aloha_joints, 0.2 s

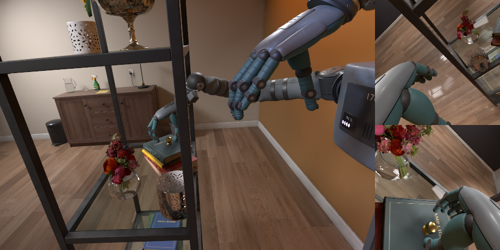R joints 74 40 -57 80 -127 72 -151, 610 -200 106, 9 1 -100, 99 9 9, 53, tips 15 13 125, 21 76 126, 4 86 126, -13 87 123, -28 90 108. L joints 131 50 -80 115 -82 101 -114, 372 145 309, 0 0 -100, -100 0 0, 96, tips 15 12 123, 21 -106 124, 4 -106 125, -13 -107 122, -28 -104 102. Torso joints 763. Camera 492 463 410, 5 -93 -36, -100 -3 -8
[2.293, 0.875, -1.388, 2.008, -1.424, 1.768, -1.987, 1.00, 0.015, 0.012, 0.123, 0.021, -0.106, 0.124, 0.004, -0.106, 0.125, -0.013, -0.107, 0.122, -0.028, -0.104, 0.102, 1.294, 0.692, -1.001, 1.392, -2.212, 1.249, -2.642, 0.55, 0.015, 0.013, 0.125, 0.021, 0.076, 0.126, 0.004, 0.086, 0.126, -0.013, 0.087, 0.123, -0.028, 0.090, 0.108, 0.763]

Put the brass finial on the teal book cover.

[2.293, 0.875, -1.388, 2.008, -1.424, 1.768, -1.987, 1.00, 0.015, 0.012, 0.123, 0.021, -0.106, 0.124, 0.004, -0.106, 0.125, -0.013, -0.107, 0.122, -0.028, -0.104, 0.102, 1.305, 0.690, -0.999, 1.389, -2.206, 1.260, -2.645, 0.91, 0.014, -0.006, 0.124, 0.021, 0.100, 0.125, 0.004, 0.098, 0.125, -0.013, 0.099, 0.122, -0.027, 0.096, 0.107, 0.763]
